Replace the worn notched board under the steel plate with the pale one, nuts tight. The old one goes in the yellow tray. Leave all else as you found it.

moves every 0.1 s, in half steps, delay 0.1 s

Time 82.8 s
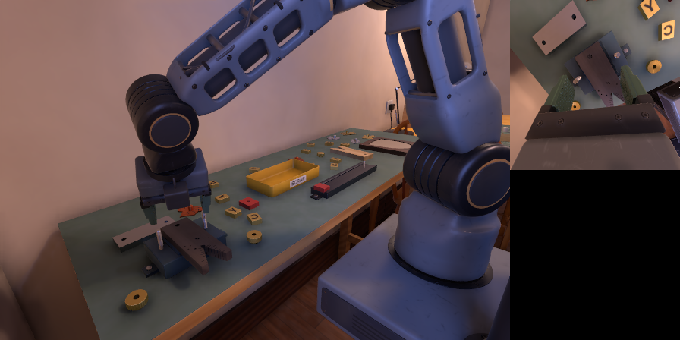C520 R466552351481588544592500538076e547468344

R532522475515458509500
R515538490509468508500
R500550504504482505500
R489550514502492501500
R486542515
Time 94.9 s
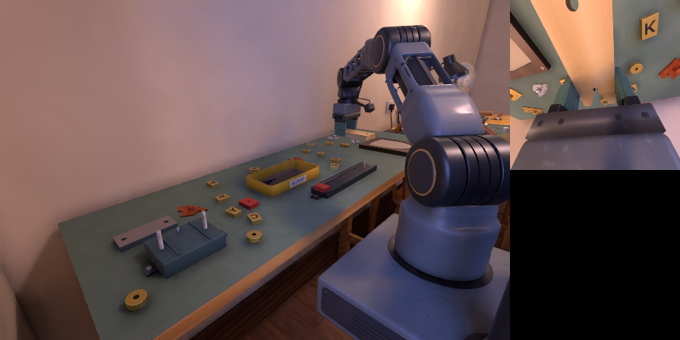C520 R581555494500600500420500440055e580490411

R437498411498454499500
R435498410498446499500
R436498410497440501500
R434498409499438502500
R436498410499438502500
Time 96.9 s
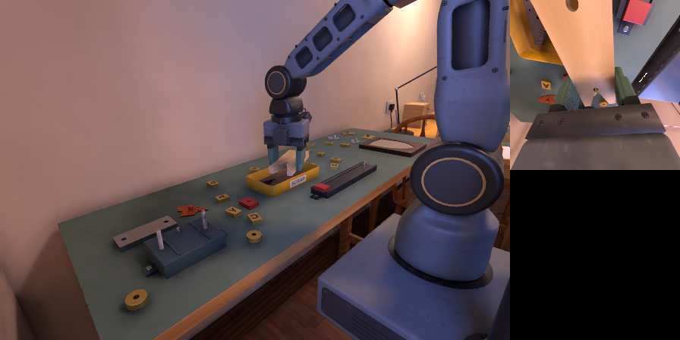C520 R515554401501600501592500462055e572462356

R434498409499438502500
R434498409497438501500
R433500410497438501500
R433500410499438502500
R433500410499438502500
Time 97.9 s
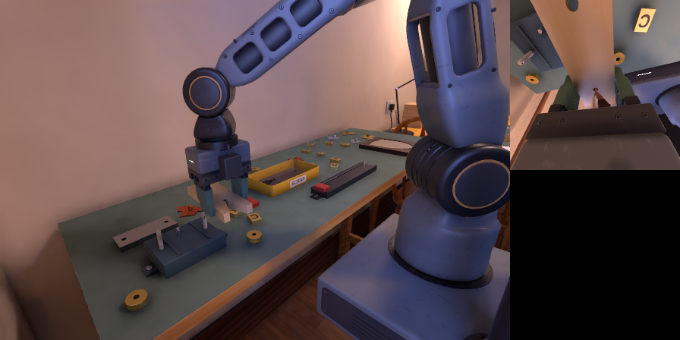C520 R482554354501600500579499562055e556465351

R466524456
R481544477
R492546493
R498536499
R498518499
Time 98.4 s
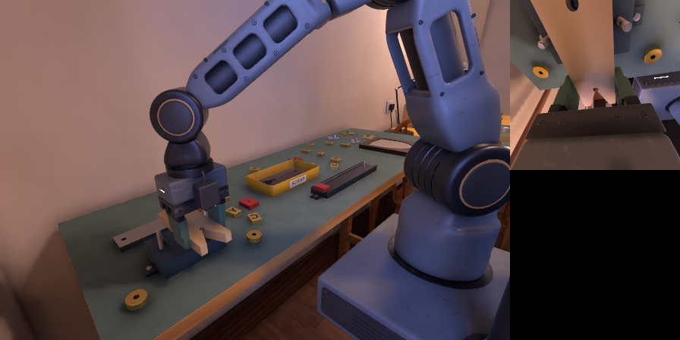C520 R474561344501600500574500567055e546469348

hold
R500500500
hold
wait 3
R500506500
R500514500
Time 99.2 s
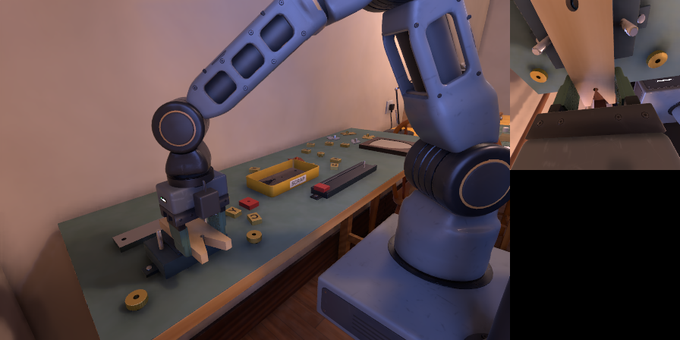C520 R474564344500600500574500567055e545469348

R500516500
R500514500
R500514500
R500514500
hold
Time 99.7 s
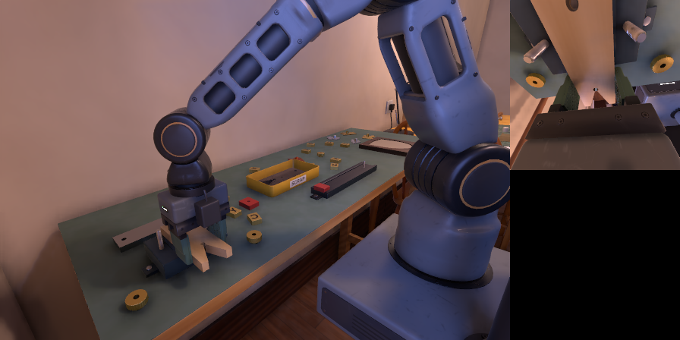C520 R474568344500600500574500567055e543470348

hold
hold
R500502500498500499515
hold
hold
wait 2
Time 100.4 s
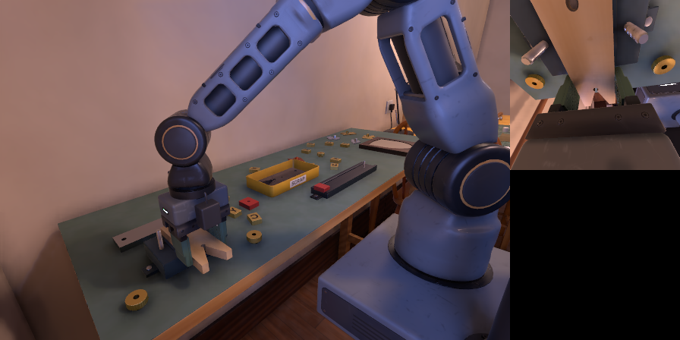C520 R474568344500600500574500567060e543470348

R500500500500500500500
hold
hold
R500486500
R500464500
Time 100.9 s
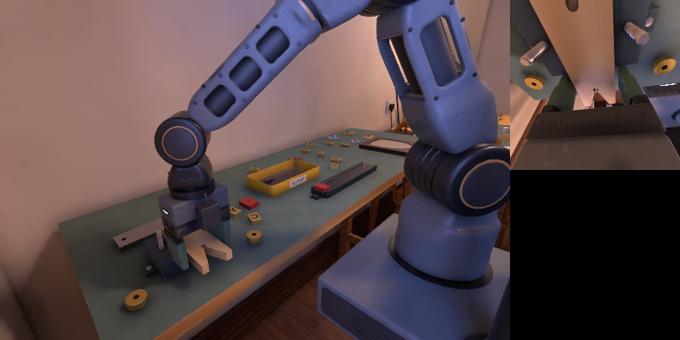C520 R474569344500600500574500567070e543471348

R494446506500506500496
R483438513500514500500
R466448526500532500500
R446472540500558500500
R431494552500582500500
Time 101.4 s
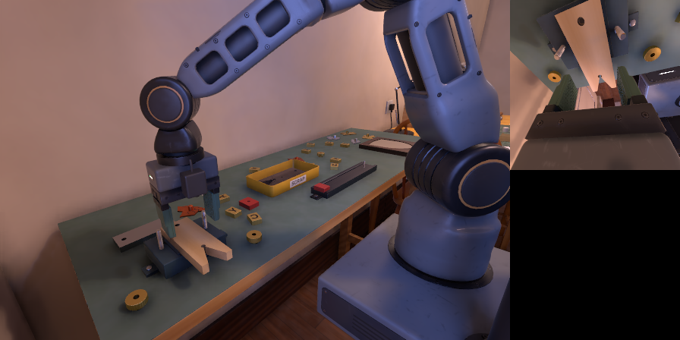C520 R469555347500600500584500554066e546469349

R419502561500598500500
R414502565500604500500
R412502564500606500500
R420508559502598501500
R432520550502588501500
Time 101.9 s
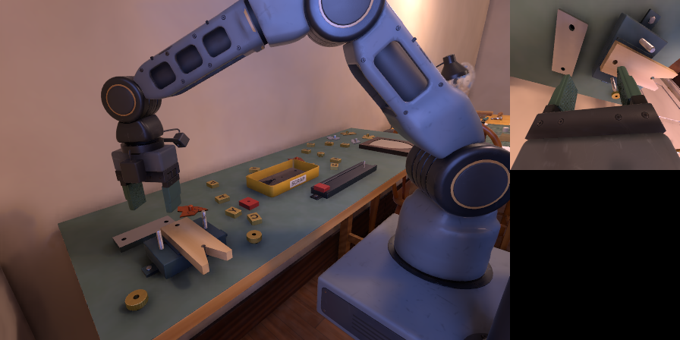C520 R448555363500600499595500468066e530479355

R449536537502572501500
R469550524500556500500
R486550512500536500500
R495542504
R500530500
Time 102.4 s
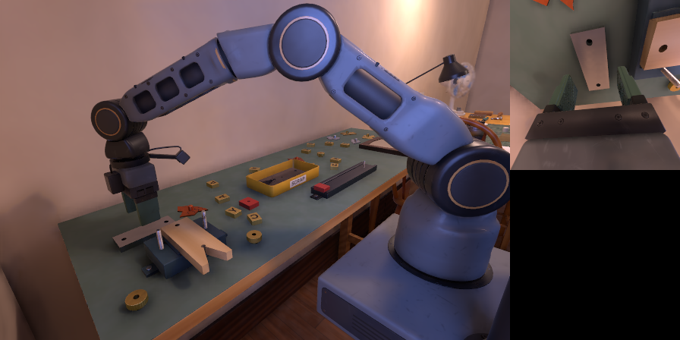C520 R438565370500600499567499426066e518491359

R501514498502500501500
hold
hold
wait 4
R500516500500498500500
R500534500
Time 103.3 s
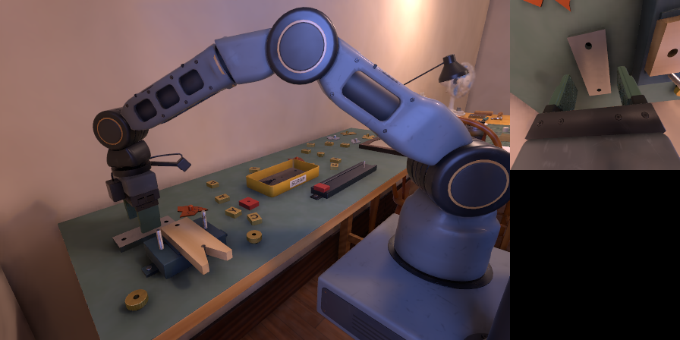C520 R438568370500600500567500426066e518492359

R502538501498498499500
R502528501
R502516501
hold
hold
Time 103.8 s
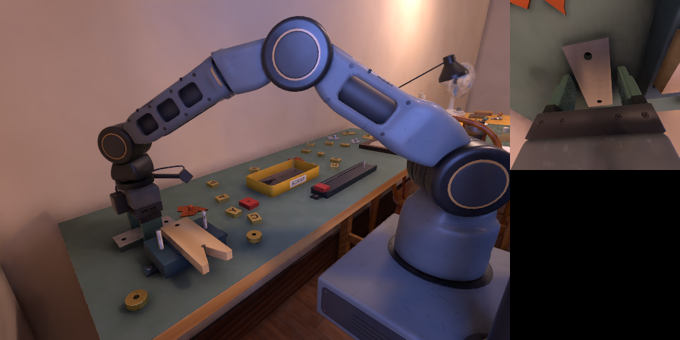C520 R438575370500600499568499426066e516494360

R500498500500500500468
hold
hold
hold
hold
hold
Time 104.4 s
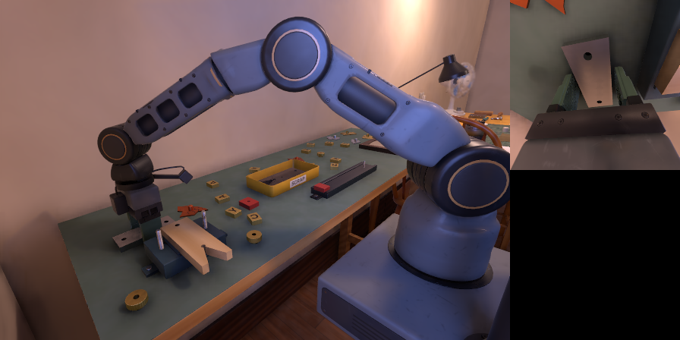C520 R438575370500600499568499426055e516495360

hold
hold
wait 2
R500482500
R500458500
R498426499
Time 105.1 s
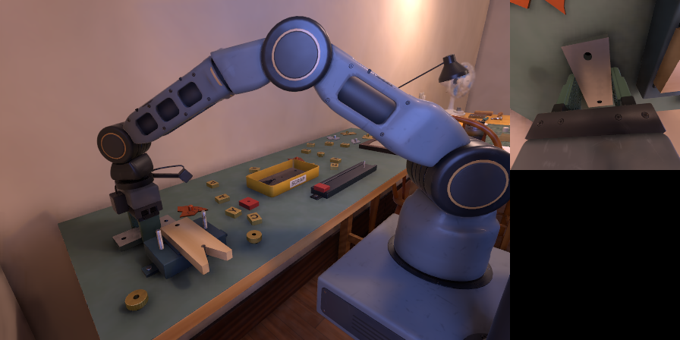C520 R438574370500600499568499426048e516494360

R501406498
R508408495
R521424489
R543454475
R566476460500502500500
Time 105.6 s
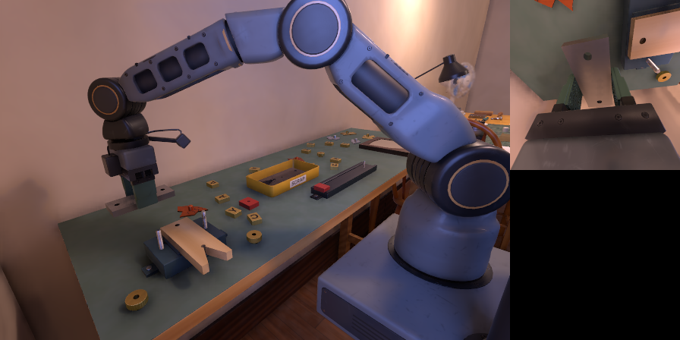C520 R441554369500600499568500426048e522487358

R581490451
R584494450
R573502457500500500500
R557510467
R535518481
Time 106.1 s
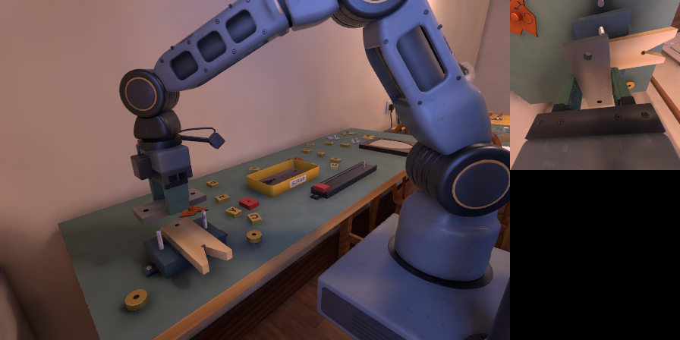C520 R460554357499600500567500426048e538473353

R515520490
R504512498
hold
hold
hold
hold
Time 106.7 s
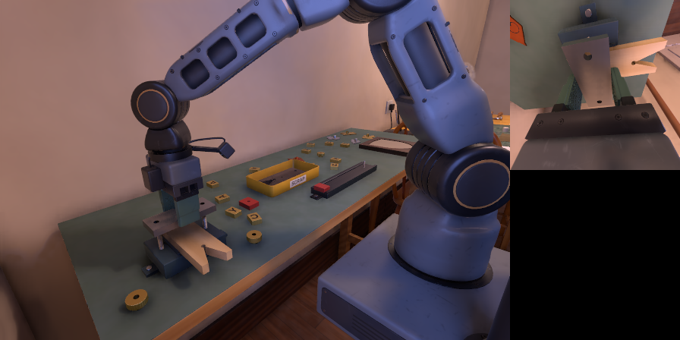C520 R463557355500600499567500426048e540472352

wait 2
R500498500
R502502501
R501506503
R501508503
R500510500
R501510498
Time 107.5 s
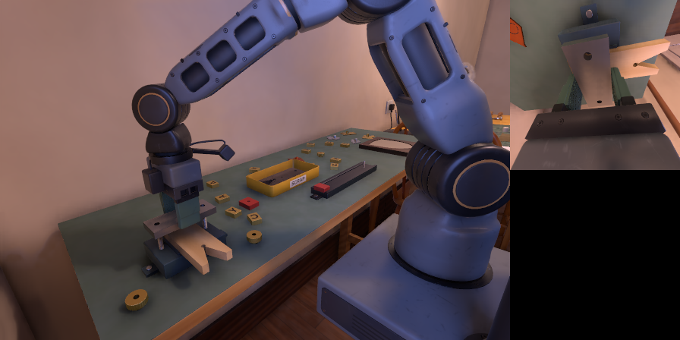C520 R463559355500600499567500426048e539472352

R503508499
R502508501
R500508500
R500508500
R500506500
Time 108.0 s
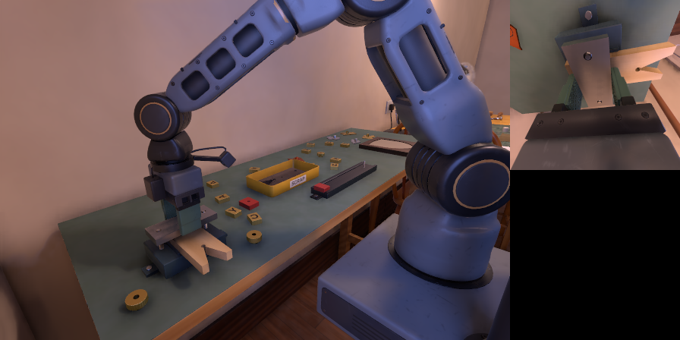C520 R463562355500600499567500426048e538473352

R502506501
R500504500
hold
R500500500
hold
hold
R500496500
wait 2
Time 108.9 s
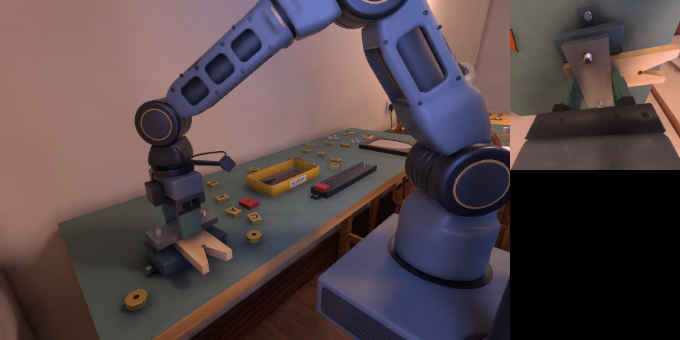C520 R463564355500600499567500426048e537474352

hold
R500500500500500500515
hold
hold
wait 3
R500492500500500500481
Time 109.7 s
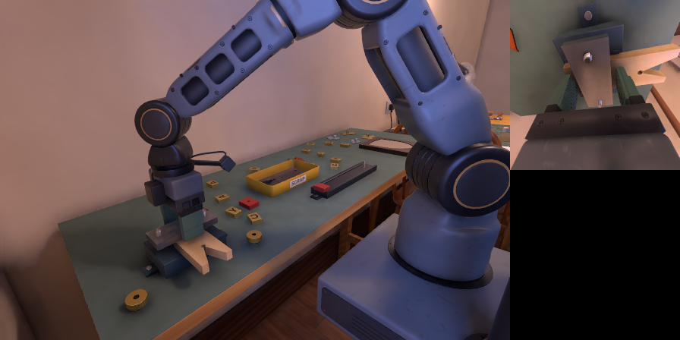C520 R463564355500600499567500426063e537474352

R500474500
R498460492500494500500
R492458474500476500500
R484468453500454500500
R476484432500430500500
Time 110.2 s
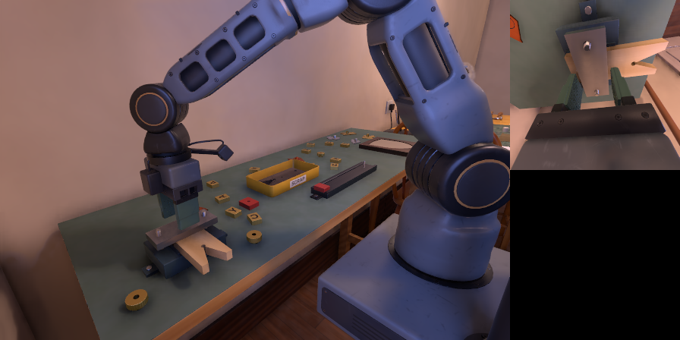C520 R463557353500600499572500431044e539472352

R473496418500416500500
R470502410500410500500
R470508414499412502500
R475520426497420501500
R481534446498432499500
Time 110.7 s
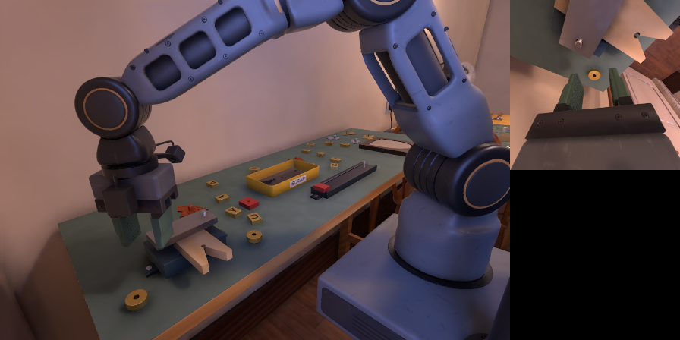C520 R456556333500600500600500495044e534476344

R489544468500450500500
R496548484499466502500
R499540495499484502500
R500528500
R502514501500500500500
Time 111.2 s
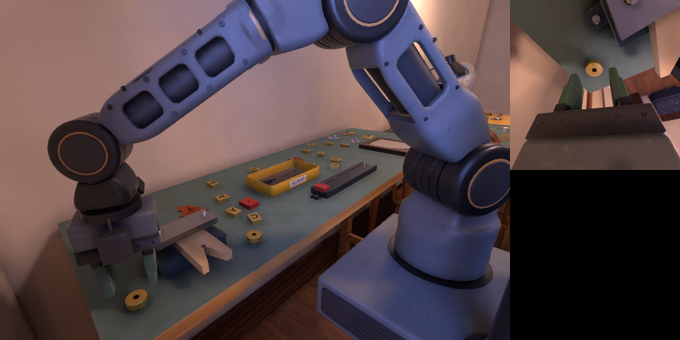C520 R453566324500600500594500535044e528481340

hold
hold
hold
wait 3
R498516499
R498534499
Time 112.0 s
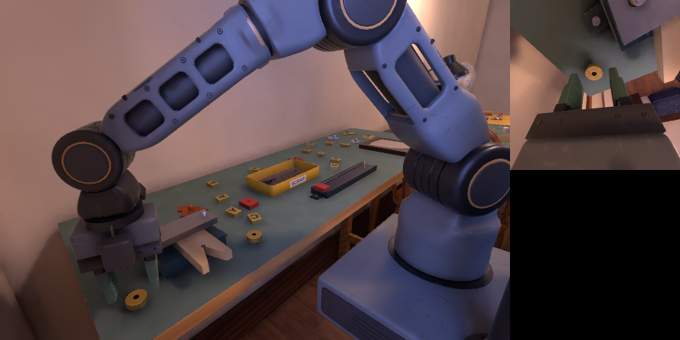C520 R453568324500600500594500535044e527482340

R498538499
R500528500
R502516501
hold
R500500500
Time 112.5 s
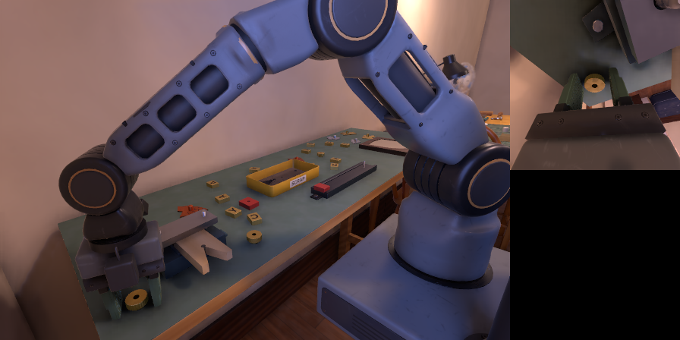C520 R453575324500600500594500535044e525484339

R500498500500500500472
hold
hold
hold
hold
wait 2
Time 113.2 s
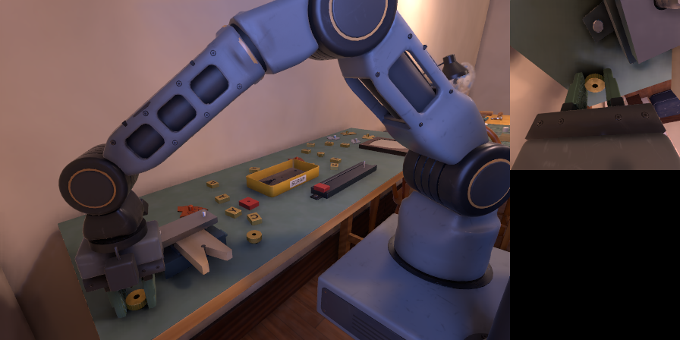C520 R453575324500600500594500535029e525484339

hold
R500478500500496500500
R500456500500488500500
R500432500500466500500
R500424504500446500500
R502426524500432500500
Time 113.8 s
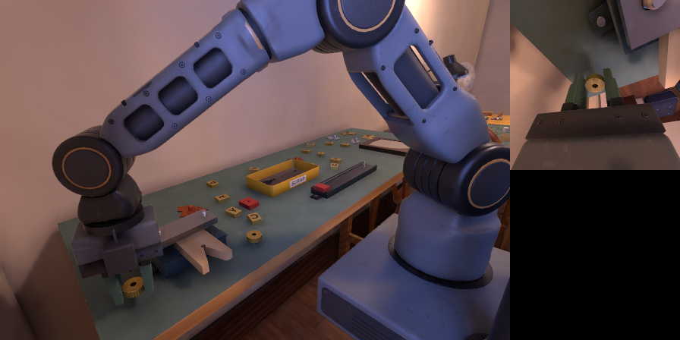C520 R453567324500600500589500546029e527482340

R503438549498426499500
R507464570498426499500
R508484580500428500500
R508498575500438500500
R507502562500454500500
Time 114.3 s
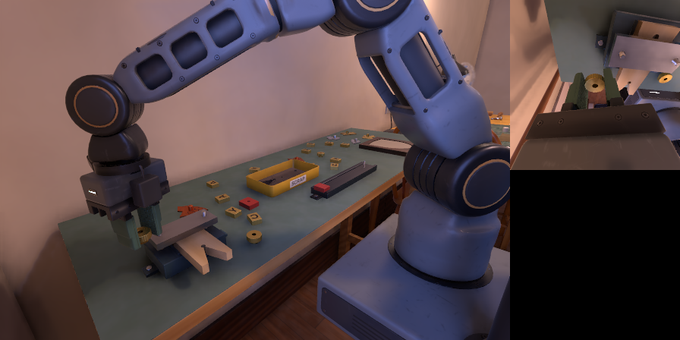C520 R454554337500600500544500590029e533477346

R504510544500472500500
R502514527500488500500
R502512513
hold
hold
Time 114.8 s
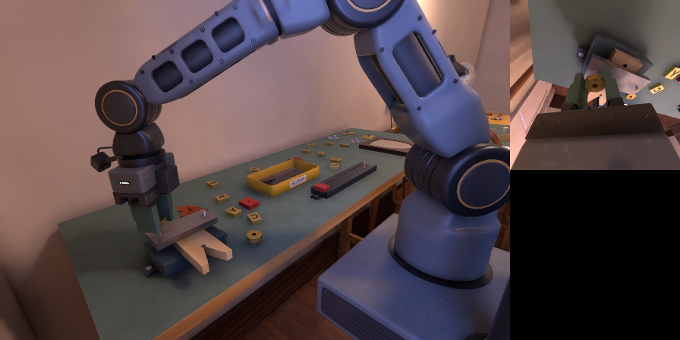C520 R455557348500600499523500597029e533476350

hold
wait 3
R500504500
R500508500
R500510500
R500510500
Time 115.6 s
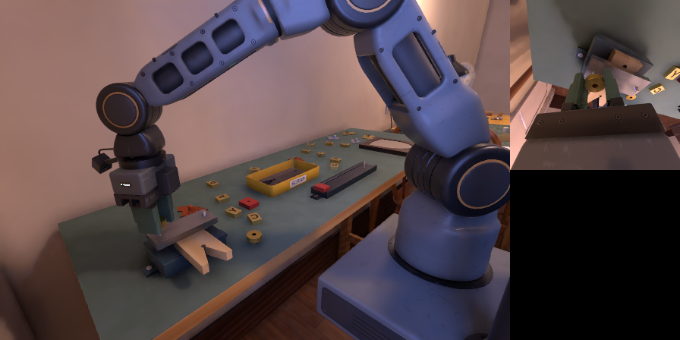C520 R455558348500600500523500597029e533476350

R500508500
R500508500
hold
hold
R500502500500518500500
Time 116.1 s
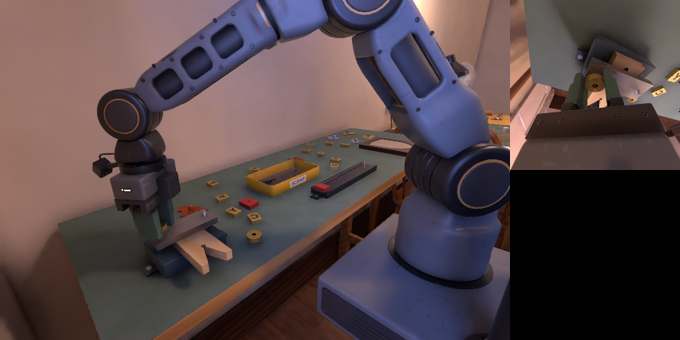C520 R455559348500600500523500597029e532477350

R500502500500542500500
R502502501501572498500
R502504501501594498500
R502504501503606499500
R502504501503608499500
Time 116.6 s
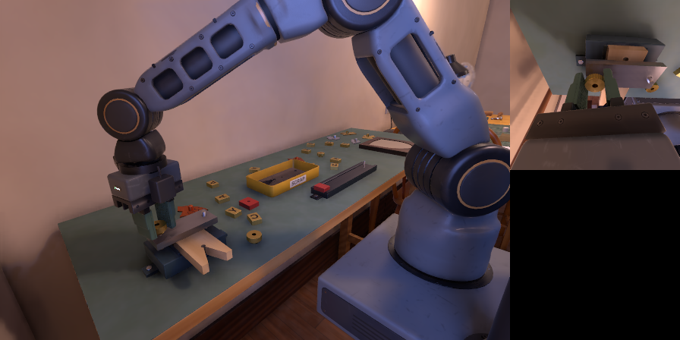C520 R455559348500600499564501577029e532477350

R502504501503608499500
R502504501501610498500
R502504501501610498500
R502504501501608498500
R502504501501608498500
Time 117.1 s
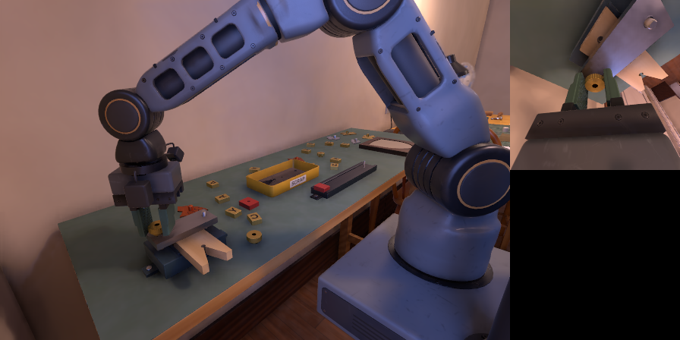C520 R455559348499600500600501490029e533477350

R502504501501608498500
R503504499501610498500
R503504499501610498500
R503504499501610498500
R503504499501608498500
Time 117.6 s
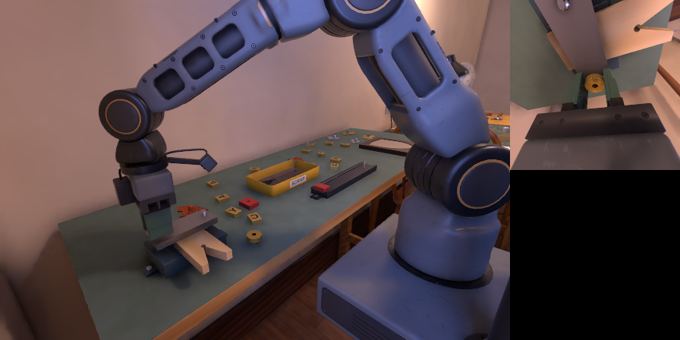C520 R455560348499600500548500412029e533477350

R503504499501608498500
R503504499501608498500
R501504498501610498500
R501504498501610498500
R501504498501608498500
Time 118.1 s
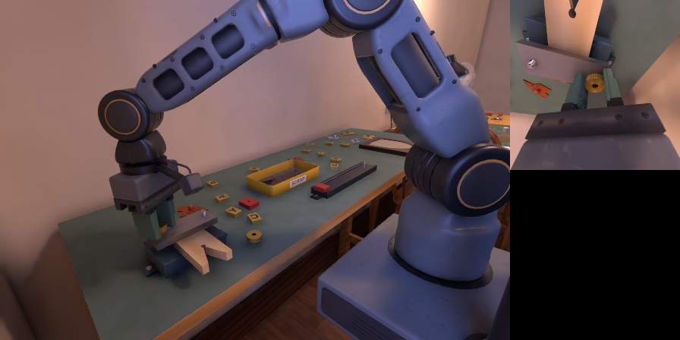C520 R455560348500600500455500411029e533477350

R500504500501608498500
R500504500501610498500
R500504500503610499500
R500504500503610499500
R500504500501608498500
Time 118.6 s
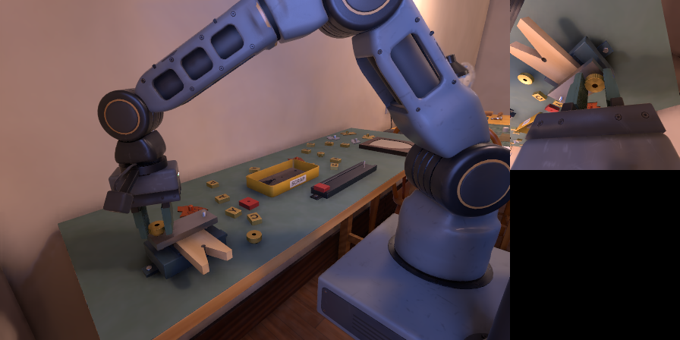C520 R455560348500600500401500487029e532477350

R500504500501608498500
R500504500501608498500
R500504500501608498500
R500504500501606498510
R500504500501586498500
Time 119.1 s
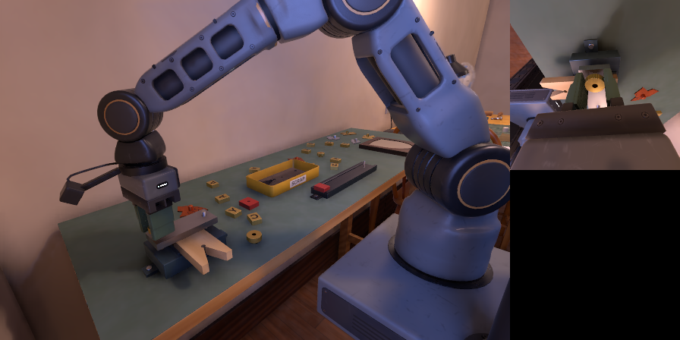C520 R455560348500600500433500574029e532477350

R500504500500556500500
R500502500500512500500
R500498500500472500500
R500500500500432500500
R500500500500404500500
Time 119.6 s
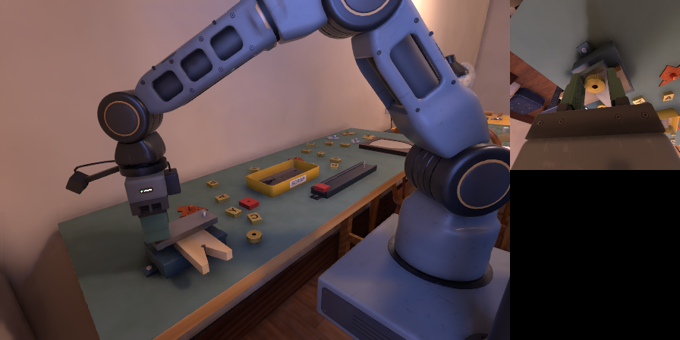C520 R455560348500600500461500592039e532477350

R500500500498392499500
R500498500497390501500
R500500500497390501500
R502500501499390502500
R500500500500390500500
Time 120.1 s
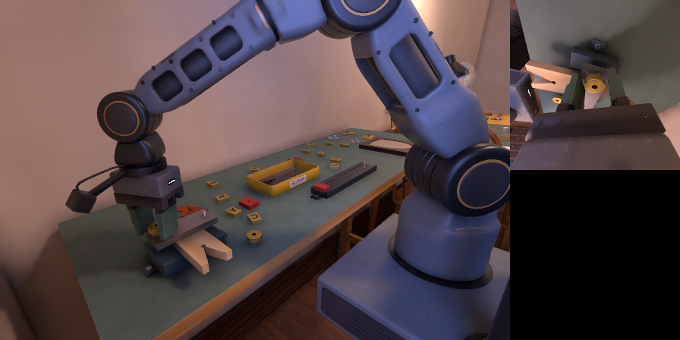C520 R455560348500600500403500524039e532477350

R500500500500390500500
R500500500498390499500
R500500500498390499500
R500500500498392499500
R500500500499390502500
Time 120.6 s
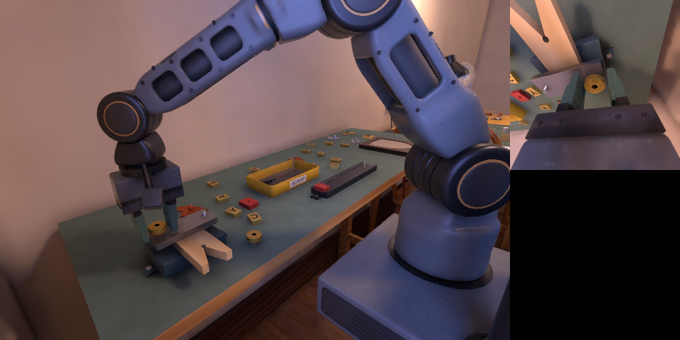C520 R455560348500600500426500433039e532477350

R500500500499390502500
R502500501498390499500
R500500500498390499500
R499500502498390499500
R500500500499390502500
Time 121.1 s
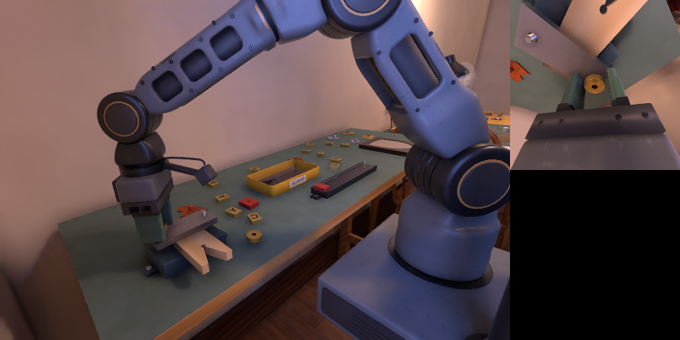C520 R455560348500600500515500401039e532477350

R500500500499392502500
R500498500499392502500
R500500500500390500500
R502500501500390500500
R500500500498390499500
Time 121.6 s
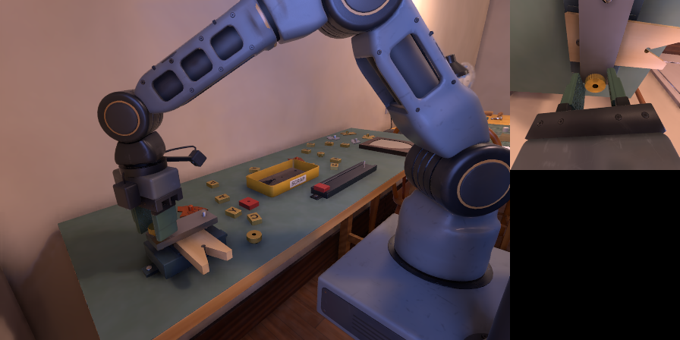C520 R455560348500600500590500457039e532477350

R500500500498390499500
R500500500500394500478
R500500500499414502500
R500498500499440502500
R502500501500468500500
